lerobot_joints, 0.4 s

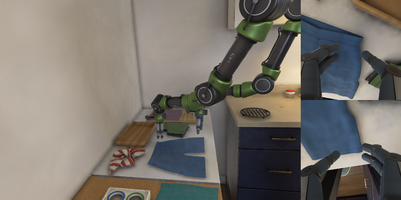R joints -13 13 72 40 -92 75, 512 -43 81, 6 3 -100, 45 -89 0, 44, tips 0 -31 145, 12 30 147, -12 30 147. L joints -3 26 54 31 -49 125, 669 147 81, 4 3 -100, 73 -69 1, 44, tips 0 31 145, 12 -30 147, -12 -30 147. Torso joints 785. Base. Camera -167 997 644, 70 -66 -27, -71 -70 -9
{"right_j1.pos": -13.5, "right_j2.pos": 13.0, "right_j3.pos": 72.3, "right_j4.pos": 39.8, "right_j5.pos": -91.8, "right_j6.pos": 74.5, "right_grip.pos": 35, "right_thumb_x.pos": 0.0, "right_thumb_y.pos": -31.1, "right_thumb_z.pos": 145.4, "right_index_x.pos": 11.5, "right_index_y.pos": 30.0, "right_index_z.pos": 146.8, "right_middle_x.pos": -11.5, "right_middle_y.pos": 30.0, "right_middle_z.pos": 146.8, "left_j1.pos": -3.4, "left_j2.pos": 25.7, "left_j3.pos": 53.7, "left_j4.pos": 30.9, "left_j5.pos": -49.2, "left_j6.pos": 124.8, "left_grip.pos": 35, "left_thumb_x.pos": 0.0, "left_thumb_y.pos": 31.3, "left_thumb_z.pos": 145.4, "left_index_x.pos": 11.5, "left_index_y.pos": -30.2, "left_index_z.pos": 146.5, "left_middle_x.pos": -11.5, "left_middle_y.pos": -30.2, "left_middle_z.pos": 146.5, "t1.pos": 784.8, "forward.pos": 0.0, "left.pos": 0.0, "turn_left.pos": 0.0}

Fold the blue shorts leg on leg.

{"right_j1.pos": -13.5, "right_j2.pos": 12.8, "right_j3.pos": 73.8, "right_j4.pos": 39.9, "right_j5.pos": -92.7, "right_j6.pos": 75.3, "right_grip.pos": 35, "right_thumb_x.pos": 0.0, "right_thumb_y.pos": -31.3, "right_thumb_z.pos": 145.4, "right_index_x.pos": 11.5, "right_index_y.pos": 30.4, "right_index_z.pos": 146.9, "right_middle_x.pos": -11.5, "right_middle_y.pos": 30.4, "right_middle_z.pos": 146.9, "left_j1.pos": -3.4, "left_j2.pos": 25.3, "left_j3.pos": 55.4, "left_j4.pos": 30.3, "left_j5.pos": -50.3, "left_j6.pos": 125.7, "left_grip.pos": 35, "left_thumb_x.pos": 0.0, "left_thumb_y.pos": 32.0, "left_thumb_z.pos": 145.9, "left_index_x.pos": 11.5, "left_index_y.pos": -30.2, "left_index_z.pos": 146.6, "left_middle_x.pos": -11.5, "left_middle_y.pos": -30.2, "left_middle_z.pos": 146.6, "t1.pos": 767.2, "forward.pos": -0.2, "left.pos": 0.0, "turn_left.pos": 0.0}
